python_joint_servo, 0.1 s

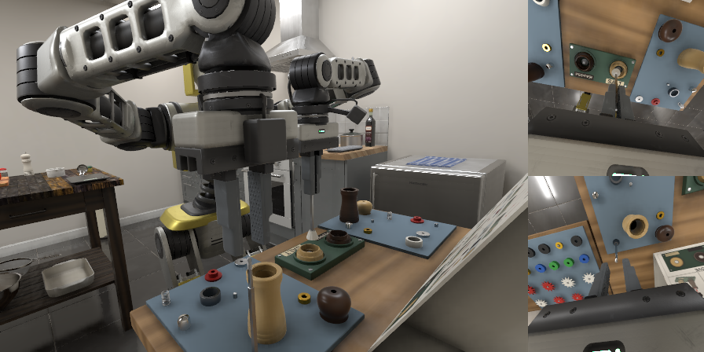R joints 105 30 -99 61 -78 95 -156, 566 -223 174, 0 0 -100, -12 99 0, 24. L joints 110 16 -99 93 -71 86 81, 419 13 158, 0 0 -100, 12 -99 0, 4. Torso joints 382. Base. Camera 792 -356 284, -81 56 -19, 58 81 -5
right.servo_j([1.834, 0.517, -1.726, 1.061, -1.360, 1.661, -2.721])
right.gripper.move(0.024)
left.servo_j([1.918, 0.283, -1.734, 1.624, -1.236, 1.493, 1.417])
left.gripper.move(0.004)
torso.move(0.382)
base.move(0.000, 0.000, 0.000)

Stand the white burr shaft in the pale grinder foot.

right.servo_j([1.834, 0.517, -1.727, 1.063, -1.361, 1.660, -2.718])
left.servo_j([1.917, 0.261, -1.729, 1.610, -1.234, 1.491, 1.427])
left.gripper.move(0.000)
